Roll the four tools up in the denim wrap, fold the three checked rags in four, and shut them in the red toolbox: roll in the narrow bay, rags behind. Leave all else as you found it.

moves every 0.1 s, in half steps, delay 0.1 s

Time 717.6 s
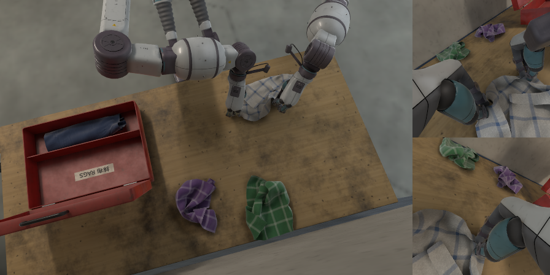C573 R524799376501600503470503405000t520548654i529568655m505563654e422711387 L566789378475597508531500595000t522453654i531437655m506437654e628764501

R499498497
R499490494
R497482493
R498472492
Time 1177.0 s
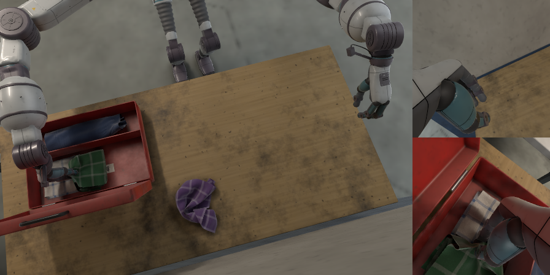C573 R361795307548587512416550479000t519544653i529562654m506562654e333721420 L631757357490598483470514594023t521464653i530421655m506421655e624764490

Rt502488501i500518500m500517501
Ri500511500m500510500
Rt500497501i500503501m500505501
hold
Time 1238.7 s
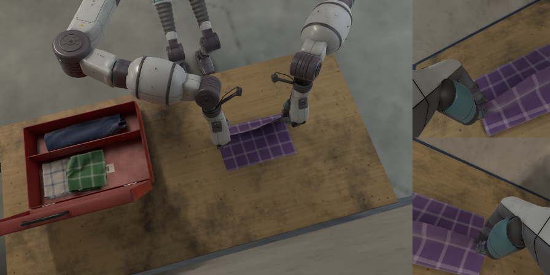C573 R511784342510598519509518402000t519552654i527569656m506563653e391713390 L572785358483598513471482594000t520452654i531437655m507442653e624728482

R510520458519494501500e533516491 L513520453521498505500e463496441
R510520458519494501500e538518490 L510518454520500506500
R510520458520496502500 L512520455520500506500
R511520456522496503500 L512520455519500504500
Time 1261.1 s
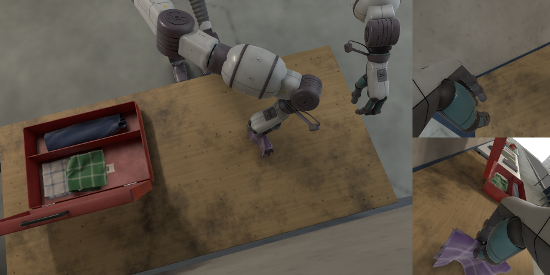C573 R544763339501600500403501475000t521542655i530561655m505563655e472706402 L630757361490598483470514594022t522463653i530420654m506421654e634725508

R500492500
hold
R500500500
hold
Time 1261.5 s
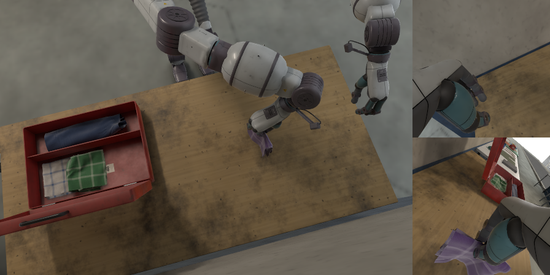C573 R544761339501600500403501475000t521542655i530561655m505563655e472704402 L630757361490598483470514594022t522463653i530420654m506421654e634725508

hold
hold
hold
hold
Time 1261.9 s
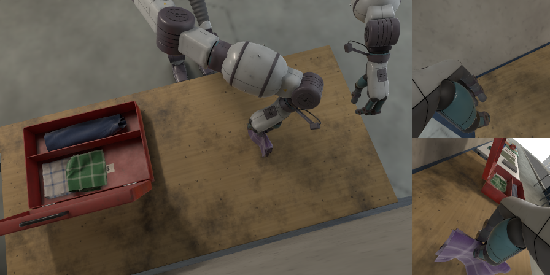C573 R544761339501600500403501475000t521542655i530561655m505563655e472704403 L630757361490598483470514594022t522463653i530420654m506421654e634725508

hold
hold
hold
hold
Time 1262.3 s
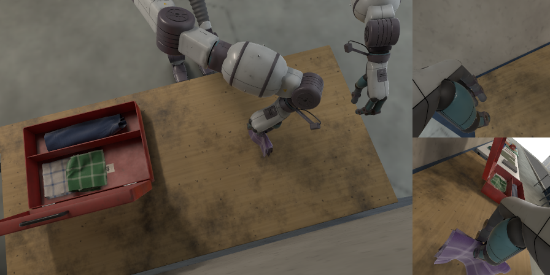C573 R544761339501600500403501475000t521542655i530561655m505563655e472704403 L630757361490598483470514594022t522463653i530420654m506421654e634725508

hold
hold
R493498500
R484496501501500498500
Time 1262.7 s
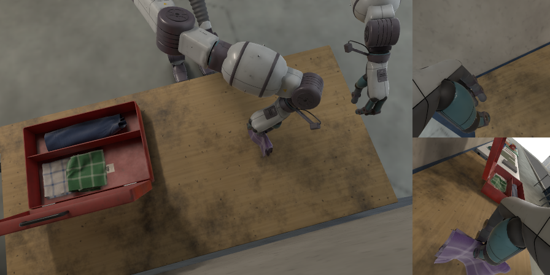C573 R544761339501600500403501475000t521542655i530561655m505563655e472704402 L630757361490598483470514594022t522463653i530420654m506421654e634725508

R469490503
R454486503499500497500e441464484
R440484502499500497500e430448486
R433480505e423454485
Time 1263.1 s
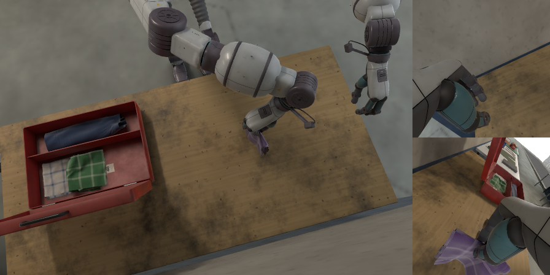C573 R539760340502600500403502475000t521542655i530561655m505563655e464701400 L630757361490598483470514594022t522463653i530420654m506421654e634725508

R431482506502500497500e418468482
R427484503e416472484
R424484501
R421486499503500499500
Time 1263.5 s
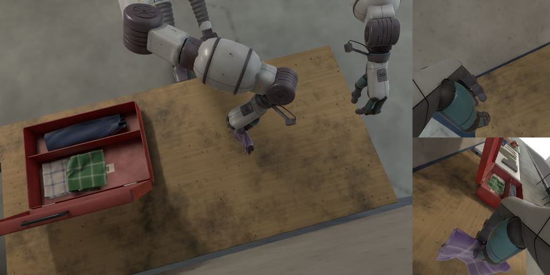C573 R524756340504600500403504475000t521542655i530561655m505563655e447692396 L630757361490598483470514594022t522463653i530420654m506421654e634725508

R416492495
R411494492502500497500
R408496490
R406496488
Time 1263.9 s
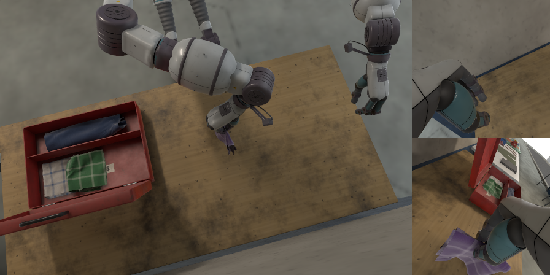C573 R508754340505600501403505475000t521542655i530561655m505563655e429690394 L630757361490598483470514594022t522463653i530420654m506421654e634725508

R406498488501500498500
R406498488
R406498488e415498507
R409500488501500498500e417498511
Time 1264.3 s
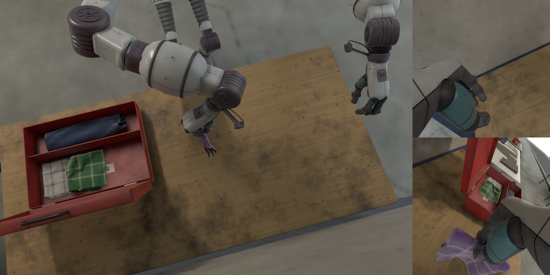C573 R488754337507600501403507475000t521542655i530561655m505563655e409690393 L630757361490598483470514594022t522463653i530420654m506421654e634725508

R411502487502502497500e422500511
R417504486
R423506485502500497500
R428510484501500496500
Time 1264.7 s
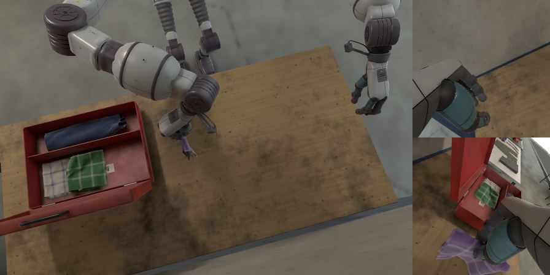C573 R470754335508600502403509476000t521542655i530561655m505563655e393690396 L630756361490598482470514594022t522463653i530420654m506421654e634724508

R433512485502500494500e437512514
R434512486501500496500e443508516
R434512486501500496500e445510516
R437512486502500494500e445514516
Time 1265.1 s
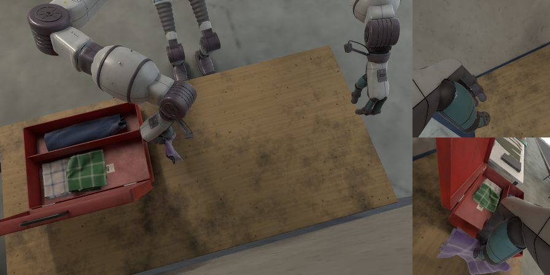C573 R456756331512599503404512476000t521542655i530561655m505562655e380692398 L630757361490598483470514594022t522463653i530420654m506421654e634725508

R441514486502500494500e448516515
R446516487502500494500e455518513
R450518488501500491500e458518512
R455520488501500491500
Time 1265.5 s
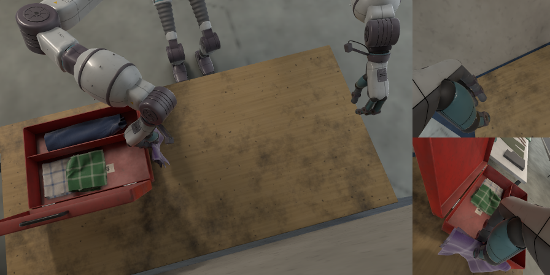C573 R443759328517598505405517476000t521542655i530561655m505562655e367697402 L630757361490598483470514594022t522463653i530420654m506421654e634725508

R459520489501500491500
R461522490501500491500
R461522490502500489500
R462524491502500489500
